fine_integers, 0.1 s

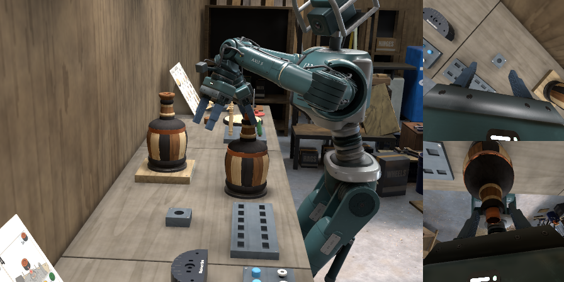R 305 82 261, -40 -14 -91, 34 -94 -1, 64. L 432 379 314, 36 21 -91, 51 -86 0, 71. Base. Camera 314 1689 634, 7 -96 -27, -100 -8 2
30477,8209,26070,29547,5271,-6561,6438,43220,37933,31384,-28564,-7858,-6345,7103,0,0,0

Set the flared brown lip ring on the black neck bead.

30477,8210,27870,29543,5277,-6561,6439,43219,37933,31385,-28564,-7858,-6345,7103,-25,14,-1
